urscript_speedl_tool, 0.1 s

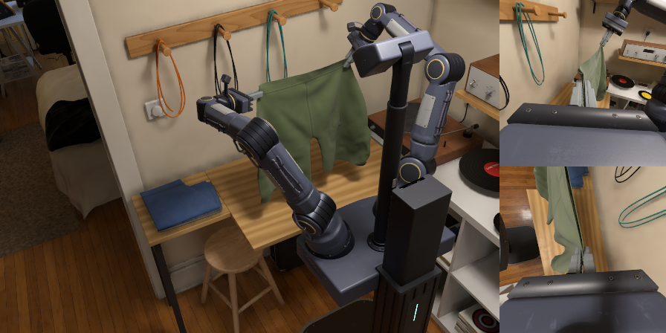R 290 825 1628, -51 85 13, -29 -32 90, 3. L -42 833 1465, 73 18 66, 67 1 -75, 4. Base. Camera 2173, -5 62 78, 100 9 0

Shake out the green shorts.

speedl(in_tool([0.002, -0.001, -0.009, 0.00, 0.00, 0.00]), a=5) # right
rq_move(253) # right
speedl(in_tool([0.008, 0.000, -0.003, 0.00, 0.00, 0.00]), a=5) # left
rq_move(241) # left
set_base([0.000, 0.000, 0.00])
